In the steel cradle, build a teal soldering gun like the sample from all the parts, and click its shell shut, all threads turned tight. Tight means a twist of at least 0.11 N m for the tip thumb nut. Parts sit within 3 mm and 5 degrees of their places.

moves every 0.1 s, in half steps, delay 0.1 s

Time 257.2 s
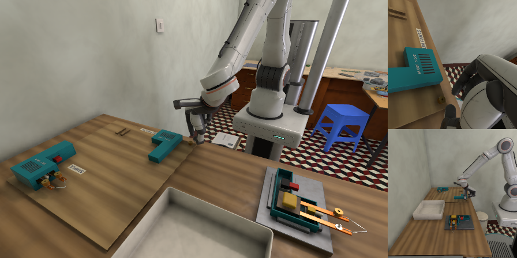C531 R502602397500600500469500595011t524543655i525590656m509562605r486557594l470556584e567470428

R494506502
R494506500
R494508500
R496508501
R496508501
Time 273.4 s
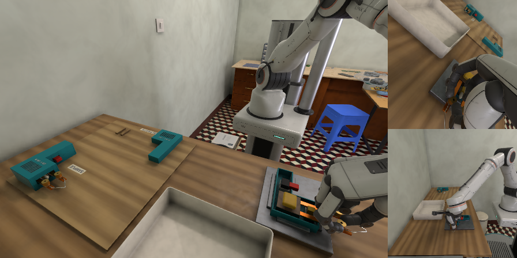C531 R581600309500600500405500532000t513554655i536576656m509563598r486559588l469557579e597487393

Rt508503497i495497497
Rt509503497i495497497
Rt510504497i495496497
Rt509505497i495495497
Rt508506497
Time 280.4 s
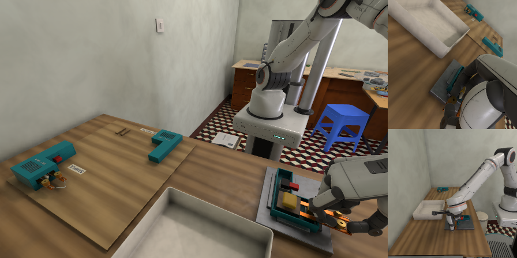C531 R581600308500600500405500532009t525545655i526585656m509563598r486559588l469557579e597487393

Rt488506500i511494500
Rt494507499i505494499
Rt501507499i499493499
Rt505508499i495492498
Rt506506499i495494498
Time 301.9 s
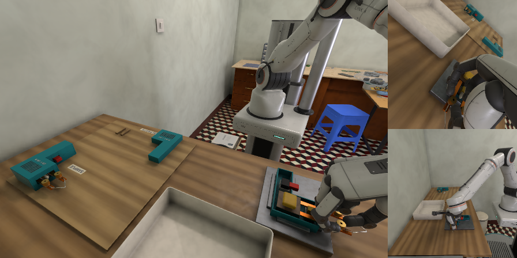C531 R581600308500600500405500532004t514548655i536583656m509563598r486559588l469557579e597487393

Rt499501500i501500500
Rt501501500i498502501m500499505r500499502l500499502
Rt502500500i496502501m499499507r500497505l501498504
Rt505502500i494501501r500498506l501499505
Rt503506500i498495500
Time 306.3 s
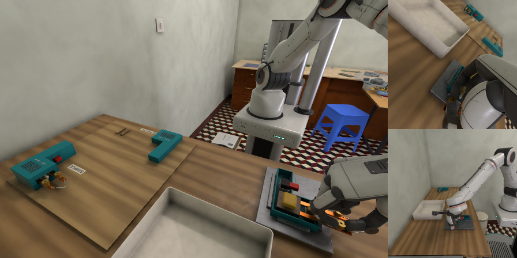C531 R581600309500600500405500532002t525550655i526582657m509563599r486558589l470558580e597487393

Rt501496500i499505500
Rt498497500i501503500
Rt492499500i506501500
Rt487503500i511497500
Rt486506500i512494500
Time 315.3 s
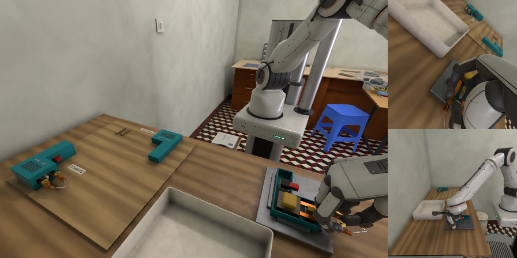C531 R581600309500600500405500532000t513554655i536577656m509563599r486558589l470558580e597487393

Rt508503498i495497498
Rt509503497i495497497
Rt510504497i495496497
Rt509506497i495496497
Rt507506497
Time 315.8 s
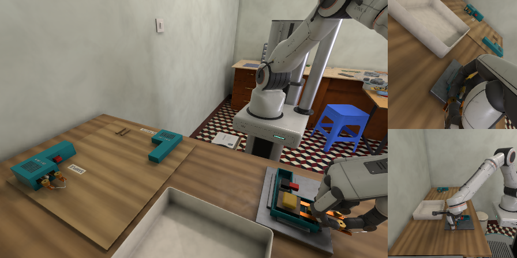C531 R581600309500600500405500532001t521550655i528581657m509563599r486558589l470558580e597487393

Rt504500500i499501500
Rt502497500i499503500
Rt501496500i499505500
Rt498497499i501504499
Rt493499500i507501500
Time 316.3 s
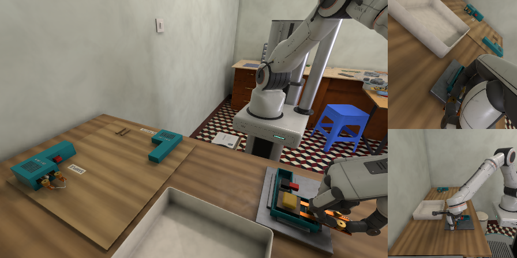C531 R581600309500600500405500532006t526547655i525585657m509563599r486558589l470558580e597487393

Rt488503500i512497500
Rt487506500i512494500
Rt492507500i507494500
Rt499507499i501493499
Rt505508498i496492498
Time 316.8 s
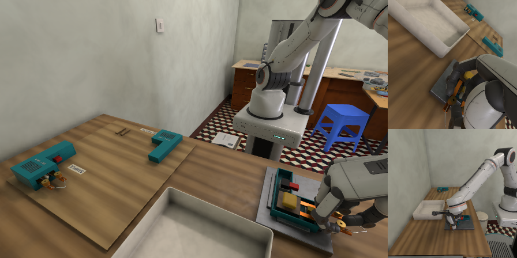C531 R581600309500600500405500532000t511551654i539582657m509563599r486558589l470558580e597487393

Rt506508498i495492497
Rt506505499i496496498
Rt506504498i496497498
Rt507503498i496497498
Rt508503498i495497498
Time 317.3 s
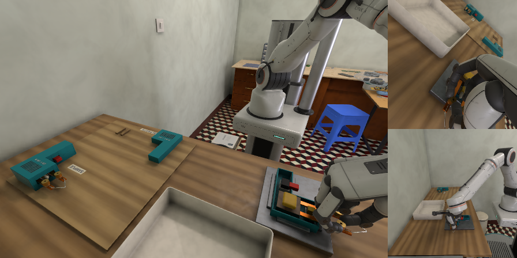C531 R581600309500600500405500532000t513555655i536577656m509563599r486558589l470558580e597487393

Rt509503498i495497498
Rt510504497i495497497
Rt509505497i495496497
Rt508506497
Rt506507497
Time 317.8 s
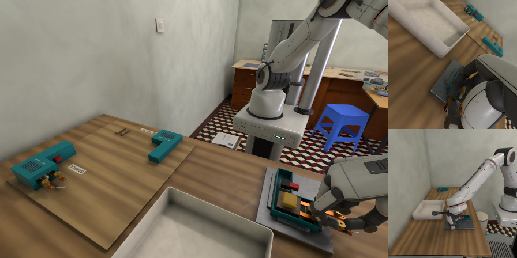C531 R581600309500600500405500532001t521550655i528581657m509563599r486558589l470558580e597487393

Rt503499499i499502500
Rt502496499i499505500
Rt500496500
Rt495498500i504503500
Rt489501500i510499500
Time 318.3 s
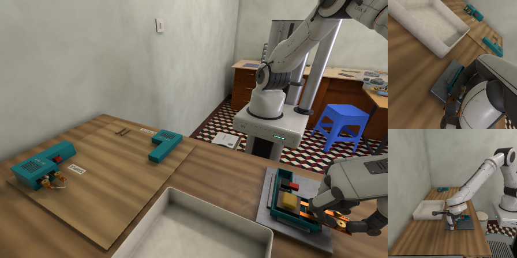C531 R581600309500600500405500532007t525546654i525586657m509563599r486558589l470558580e597487393

Rt486505500i513495500
Rt490507500i510493500
Rt496507499i503493499
Rt503507499i497493498
Rt506508498i495493497
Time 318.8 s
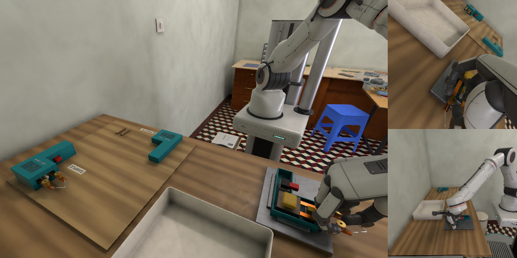C531 R581600309500600500405500532000t510553654i540580657m509563599r486558589l470558580e597487393

Rt507505499i496495498
hold
Rt506503498i496497498
Rt507503498i495497498
Rt509503498i495497498
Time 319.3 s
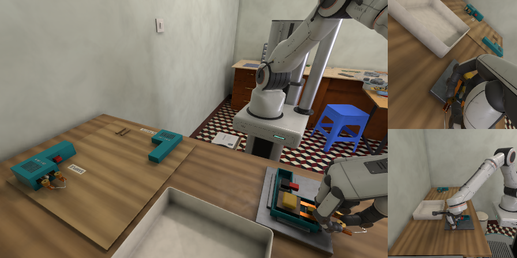C531 R581600309500600500405500532000t514554654i536578656m509563599r486558589l470558580e597487393

Rt509503497i495497497
Rt510505497i495496497
Rt509506497i496496497
hold
Rt503500499i498501500
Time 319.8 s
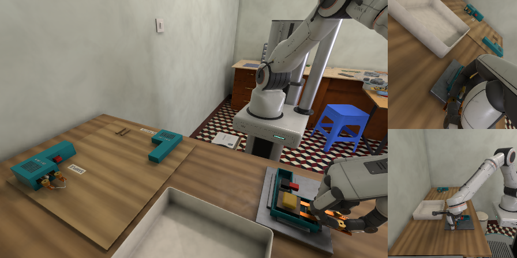C531 R581600309500600500405500532001t523550655i527582657m509563599r486558589l470558580e597487393

Rt502497499i499504500
Rt501495500i499505500
Rt497497500i502503500
Rt491500500i507500500
Rt487504500i512496500
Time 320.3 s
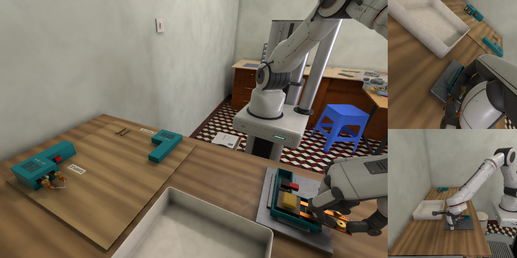C531 R581600309500600500405500532008t525546654i526587657m509563599r486558589l470558580e597487393

Rt488506500i512494500
Rt493507500i506494500
Rt500507499i499493499
Rt505508498i495492497
Rt506507498i495493497
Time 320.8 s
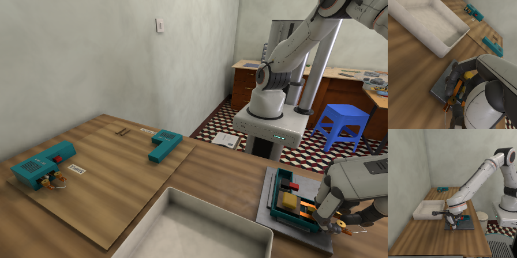C531 R581600309500600500405500532000t510554654i539579657m509563599r486558589l470558580e597487393

Rt507504499i497496498
Ri497497498
Rt507503498i496497498
Rt508503498i495497498
Rt509503497i495497497
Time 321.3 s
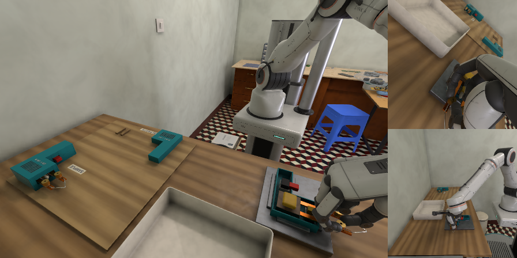C531 R581600309500600500405500532000t514554655i535578657m509563599r486558589l470558580e597487393

Rt510504497i495497497
Rt509505497i495496497
Rt508506497
hold
Rt503498500i500502500
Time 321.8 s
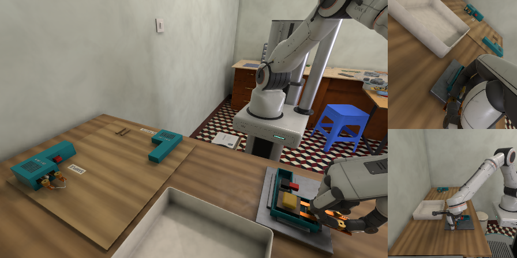C531 R581600309500600500405500532001t523550655i526582657m509563599r486558589l470558580e597487393

Rt501495500i499505500
Rt499496500i500505500
Rt494498500i505502500
Rt489502500i511498500
Rt487506500i513494500
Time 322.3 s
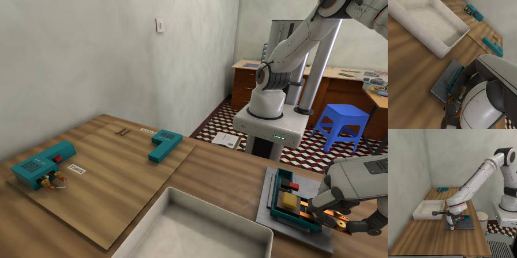C531 R581600309500600500405500532008t521546655i529587657m509563599r486558589l470558580e597487393

Rt490507500i508493500
Rt497507499i501494499
Rt504507498i497493498
Rt506508498i495493497
Rt506505499i496495498
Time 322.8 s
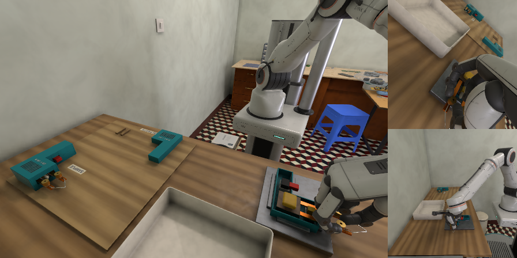C531 R581600309500600500405500532000t511554654i538578656m509563599r486558589l470558580e597487393

Rt506504499
Rt507503498i497497498
Rt508503498i496497498
Rt509503498i495497498
Rt509503497i494497497
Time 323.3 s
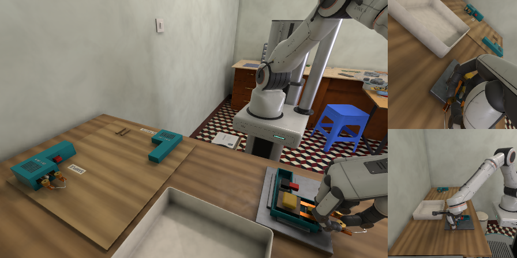C531 R581600309500600500405500532000t515553655i534579657m509563599r486558589l470558580e597487393

Rt510505497i495496497
Rt509506497i496495497
hold
Rt503499499i499502500
Rt501496499i499505500
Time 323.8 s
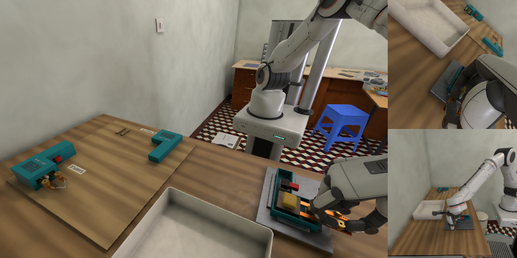C531 R581600309500600500405500532002t525550655i526582657m509563599r486558589l470558580e597487393

Rt501496500
Rt496497500i503503500
R499500503t490501500i509499500
Rt486505500i512496500
Rt488506500i511494500
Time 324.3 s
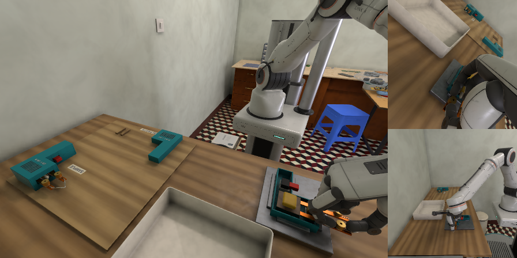C531 R581600309500600500405500532008t521546654i530587657m509563599r486558589l470558580e597487393

Rt495506499i505494499
Rt502507499i499493498
Rt506508499i495492498
Rt507506499i495494498
Rt506504499
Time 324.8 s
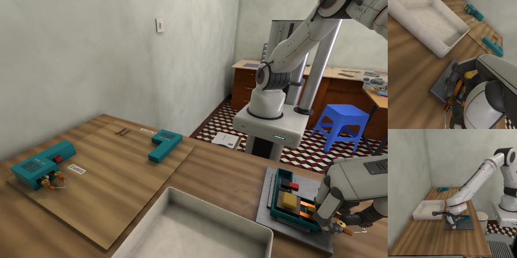C531 R581600309500600500405500532000t512555654i537577656m509563599r486558589l470558580e597487393

Rt506504498i496497498
Rt507503498i496497498
Rt508503498i495498498
Rt510503497i495497497
Rt510504497i495497497
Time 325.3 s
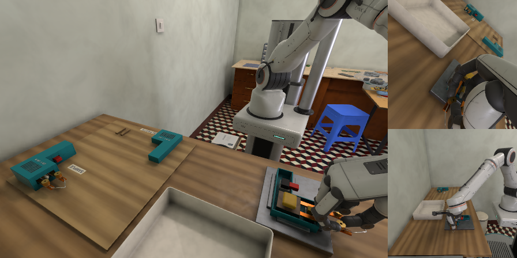C531 R581600309500600500405500532000t516552655i532580657m509563599r486558589l470558580e597487393

Rt509506497i496496497
Rt507507497
Rt504500499i498501500
Rt503497499i499503500
Rt502496500i499505500
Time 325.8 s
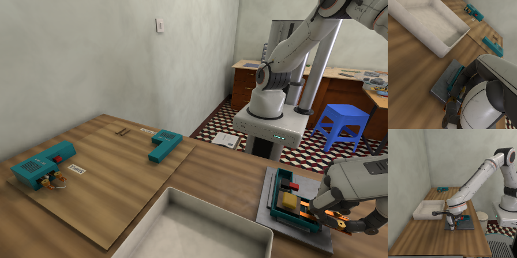C531 R581600309500600500405500532002t525549655i526582657m509563599r486558589l470558580e597487393

Rt498497500i501504500
Rt492499500i506501500
Rt487503500i511497500
Rt486506500i512494500
Rt492507500i507494500
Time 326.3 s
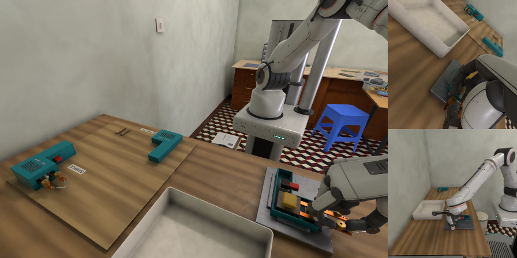C531 R580600309500600500405500532005t515547654i535585657m509563599r486558589l470558580e597487393

Rt499507499i501493499
Rt505508499i496492498
Rt506507498i495492497
Rt506505499i496496498
hold
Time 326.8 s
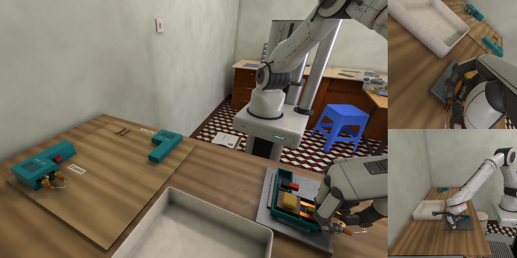C531 R581600309500600500405500532000t512555654i537577656m509563599r486558589l470558580e597487393

Rt506504498
hold
Rt506504498i497497498
Rt507504498
Rt507504498i497497498
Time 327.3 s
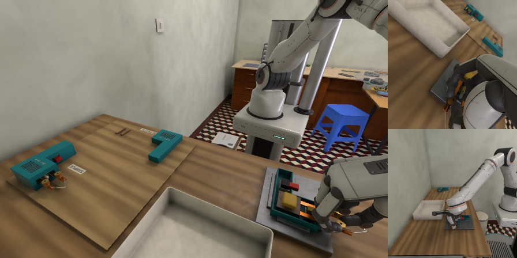C531 R581600309500600500405500532000t514554654i535578657m509563599r486558589l470558580e597487393

hold
hold
Rt500498499i500502499
Rt499496499i502505499
Rt498496500
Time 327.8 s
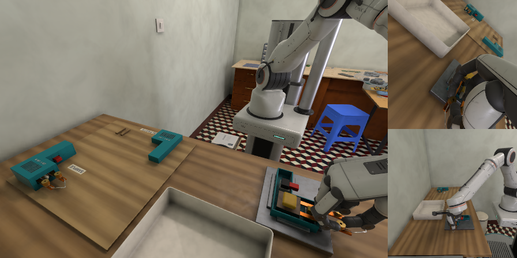C531 R581600309500600500405500532000t516551654i533581656m509563599r486558589l470558580e597487393

Rt497499500i503502500
Rt496502500i504498501
Rt496503500i505497501
Rt497504500i503496500
Rt500504500i500496499
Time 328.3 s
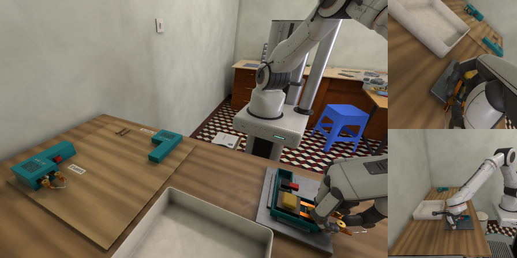C531 R580600309500600500405500532001t511550654i539582657m509563599r486558589l470558580e597487393

Rt504506499i496494498
Rt506507498i494493498
Rt507505498
hold
Ri498496498
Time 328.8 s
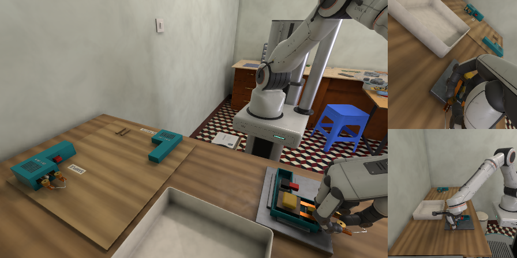C531 R581600309500600500405500532000t513554654i536577657m509563599r486558589l470558580e597487393

hold
hold
Rt505505498
hold
hold
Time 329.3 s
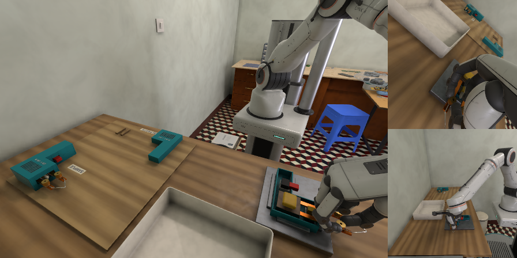C531 R581600309500600500405500532000t513553655i536578657m509563599r486558589l470558580e597487393

hold
Rt503506498
Rt501503499i500499499
Rt497499499i502503499
Rt497498500i503504500
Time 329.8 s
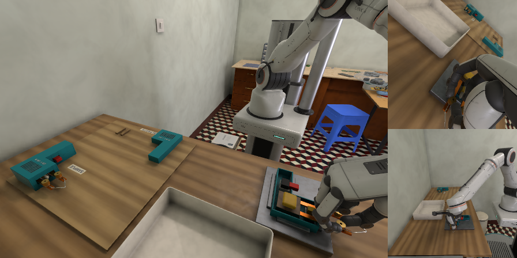C531 R581600309500600500405500532000t513553655i536578657m509563599r486558589l470558580e597487393

Rt500496499i500505500
Rt506494500i495506501
Rt511494500i490505500
Rt511496500i490503500
Rt499501500i501500500m500500501
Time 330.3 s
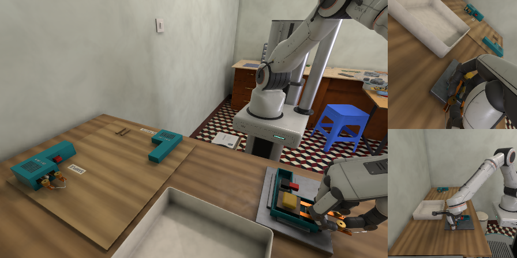C531 R580600309500600500405500532007t518547654i532586657m509563599r486558589l470558580e597487393

Rt502500500i497501500m500499506r500500503l500499502
Rm500499506l501498504
Rt504503500i495498499r500499504l500498504
Rt502505500i499495500
hold
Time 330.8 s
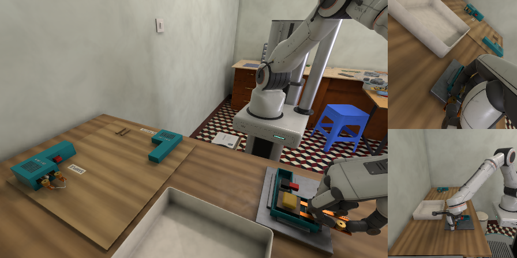C531 R580600309500600500405500532007t523546654i526587657m509562605r486557593l470556584e597487393

Rt501499500i501495500
Rt501499499i500499499
Rt501502499i500497498m500500499r500501498l501500498
Rt500504498m500500495r500500496l501501496
Rt500502499i500499499r500500496
Rt500502499i500498499m500500495r500500496l501501496
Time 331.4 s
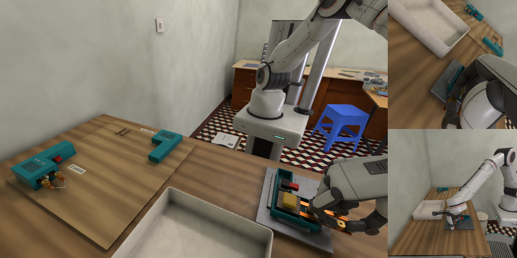C531 R581600309500600500405500532003t524549654i526583656m509562601r486557590l470556581e597487393

Rm500500496r500501496l500501497
Rl500501497
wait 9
Rt501503499m500500502r500500502l500500501
Rt500496500i500504500m500500503r500500503l500500503
Rt498495500i501505500m500500504r500500504
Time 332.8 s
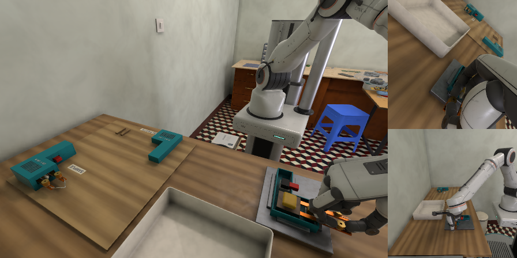C531 R581600309500600500405500532004t524548654i525584656m509562599r487558588l469557579e597487393

Rt494497500i506503500m500500504r500500504l501499503
Rt489502500i510498500m500501504l501499503
Rt487506500i512494500m500501503r500500503
Rt491507500i508494500m500501503l500500502
Rt497506499i502494499r500500502
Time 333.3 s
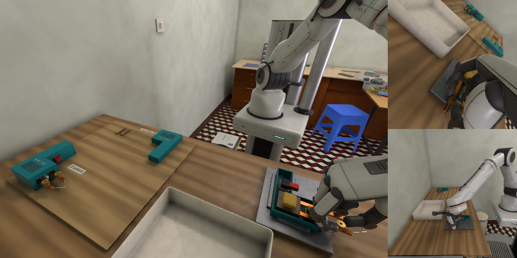C531 R580600309500600500405500532001t510550654i539582656m509563604r487558593l470556583e597487393

Rt504507499i497493498
Rt506508499i495492498m500500501r500500502l500500501
Rt506505499i496495498
Rt506503499m500500501
Ri496498498
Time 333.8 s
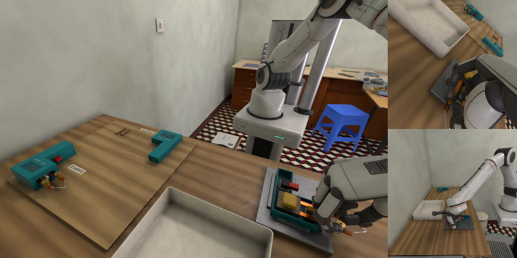C531 R581600309500600500405500532000t512555654i536576656m509563606r487557595l470556585e597487393

Rt507502498i496498498m500500501
Rt508502498i495498498l500500501
Rt508502498i495497498r500500501
Rt508503498i495497498
Rt508504497i496496497
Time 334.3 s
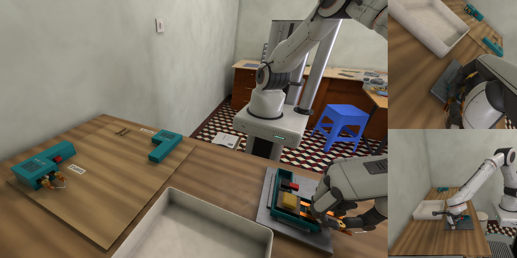C531 R580600309500600500405500532000t519550654i529580656m509563607r487557596l469556586e597487393

hold
Rt503498500i498502500
Rt502495500i499505500
Rt501495500i500506500
Rt497497500i504504500m499500501
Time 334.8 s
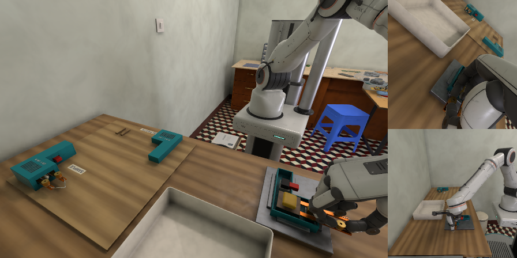C531 R581600308500600500405500532006t523546654i526584656m509563607r487557596l469556586e597487393

Rt491501500i508500500
Rt488504500i512495500
Rt488506500i510494500
Rt495507500i505494500
Rt501507499i498493499
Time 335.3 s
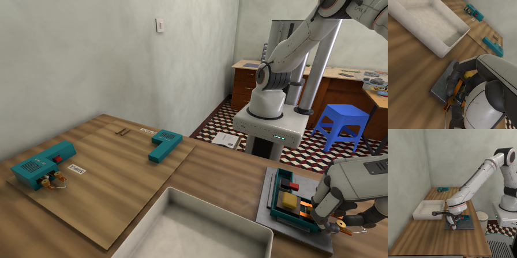C531 R581600309500600500405500532002t509549654i539582656m508563608r487557596l469556586e597487393

Rt506508499i495492498
Rt507505499
Ri497496498
Rt506503499i497497498
Rt506502498i496498498
